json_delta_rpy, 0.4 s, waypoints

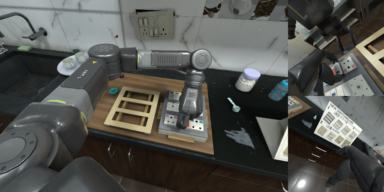R 308 -465 225, 0 0 -100, 97 24 0, 96, tips 15 -12 123, 21 106 124, 4 106 125, -13 107 122, -28 104 102. L 403 136 86, -1 0 -100, 91 41 -1, 42, tips 15 -18 124, 24 -75 125, 7 -75 125, -10 -43 56, -22 -42 51. Base. Head 38 44. Camera 71 48 538, 54 44 -72, 61 -79 -2

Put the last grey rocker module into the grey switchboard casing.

{"right": {"position": {"x": -0.2, "y": 0.0, "z": 0.1}, "thumb": {"thumb_x": -0.1, "thumb_y": 0.1, "thumb_z": 0.0}, "index": {"index_x": 0.0, "index_y": -0.1, "index_z": 0.0}, "middle": {"middle_x": 0.0, "middle_y": -0.1, "middle_z": 0.0}, "ring": {"ring_x": 0.0, "ring_y": -0.1, "ring_z": 0.0}, "little": {"little_x": 0.0, "little_y": -0.1, "little_z": 0.0}}, "left": {"position": {"x": 0.0, "y": 0.2, "z": -9.7}, "grip": 0.28, "thumb": {"thumb_x": 3.0, "thumb_y": -32.7, "thumb_z": -10.0}, "index": {"index_x": -1.6, "index_y": 16.8, "index_z": -4.0}, "middle": {"middle_x": -1.1, "middle_y": 14.8, "middle_z": -4.1}, "ring": {"ring_x": -0.1, "ring_y": -0.2, "ring_z": -0.4}, "little": {"little_x": 0.4, "little_y": 0.0, "little_z": 0.2}}, "base": {"forward": -0.1, "left": 0.2, "turn_left": 0.0}, "head": {"pan": -0.1, "tilt": 0.0}}
